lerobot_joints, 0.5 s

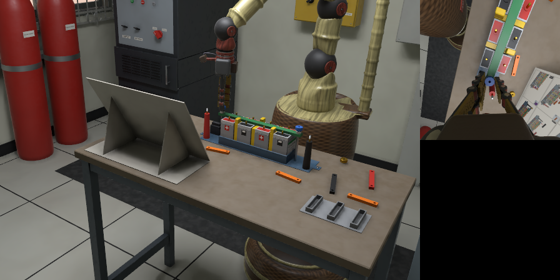R joints 35 -6 29 108 0 48 -140, 412 -261 148, 0 -1 -100, 96 26 0, 23. Torso joints 186. Base. Camera 1799 413 713, -80 -42 -42, -47 88 2
{"j1.pos": 35.2, "j2.pos": -5.8, "j3.pos": 28.9, "j4.pos": 107.5, "j5.pos": -0.1, "j6.pos": 48.3, "j7.pos": -140.5, "grip.pos": 17, "t1.pos": 185.9, "forward.pos": 0.0, "left.pos": 0.0, "turn_left.pos": 0.0}

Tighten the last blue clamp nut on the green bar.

{"j1.pos": 35.4, "j2.pos": -6.0, "j3.pos": 29.1, "j4.pos": 107.6, "j5.pos": -0.1, "j6.pos": 48.4, "j7.pos": -77.3, "grip.pos": 10, "t1.pos": 186.0, "forward.pos": -0.1, "left.pos": 0.1, "turn_left.pos": 0.0}
